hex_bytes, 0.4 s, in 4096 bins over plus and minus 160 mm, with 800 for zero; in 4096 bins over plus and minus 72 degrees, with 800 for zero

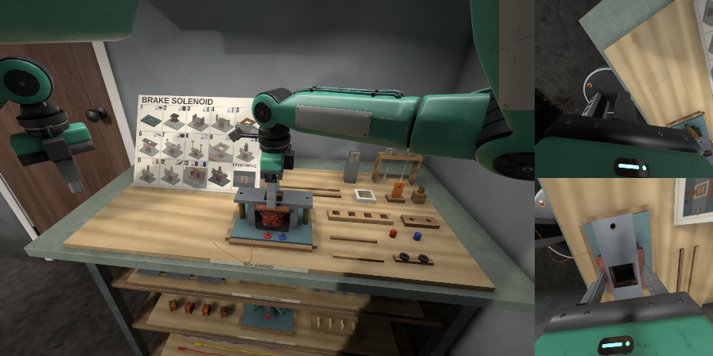R 15 334 495, 0 100 0, 13 0 99, 68. L -401 271 432, 1 100 1, 75 -1 66, 0. Base. Camera 448, 0 50 86, 100 0 0

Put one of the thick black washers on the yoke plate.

6CC7AB6E28007FC7FF6908037FD800800800800FFF800800800
